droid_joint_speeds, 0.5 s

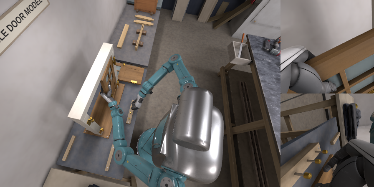R joints 61 67 -92 125 65 -21 -59, 387 -162 109, 57 15 -81, -25 97 0, 17, tips 15 25 124, 15 69 126, 6 44 74. L joints 58 -2 -76 61 88 32 62, 585 -181 319, 16 -91 37, -98 -18 -2, 0, tips 14 -40 124, 21 -51 125, 6 -52 125. Torso joints 324. Base. Camera 269 191 1098, 9 -44 -89, -94 -34 7

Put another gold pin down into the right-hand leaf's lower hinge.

[-0.12, -0.08, -0.03, -0.14, -0.12, 0.11, 0.00, 0.96, 0.000, 0.010, 0.000, 0.000, -0.017, 0.000, 0.000, 0.000, 0.000, 0.00, 0.00, 0.00, 0.00, 0.00, 0.00, 0.00, 1.00, 0.000, 0.000, 0.000, 0.000, 0.000, 0.000, 0.000, 0.000, 0.000, 0.000, 0.000, 0.000, 0.000]
